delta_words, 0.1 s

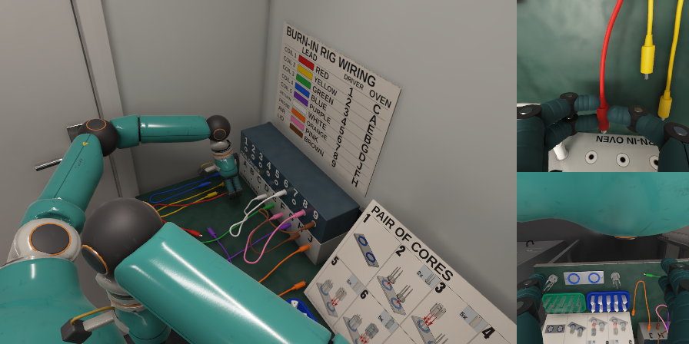R -108 514 231, 1 100 0, -52 0 85, 126, tips 0 -75 146, 12 74 147, -12 74 147. L -35 804 850, 18 98 -3, -41 11 91, 5, tips 0 12 129, 12 -10 130, -12 -10 130. Base. Camera 840, 4 64 76, 100 -6 0

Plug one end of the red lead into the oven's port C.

R right 0 L right 35 down 2 away 2 tipright 1 close 5t500490494i500508496m500510495
